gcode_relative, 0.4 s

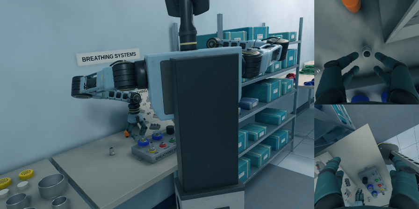R 434 -242 295, 0 0 -100, -99 -13 0, 112, tips 19 -66 131, 19 66 131, -19 66 131, -19 -66 131. L 440 222 49, 0 0 -100, 32 -95 0, 35, tips 18 25 131, 19 -25 131, -19 -26 131, -19 25 131. Base. Camera -741 212 525, 96 -10 -25, -12 -99 -9

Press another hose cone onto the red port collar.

T2 G91 G1 X-0.1 Y0.1 Z-8.8 A0.0 B0.0 C0.0 S35.0
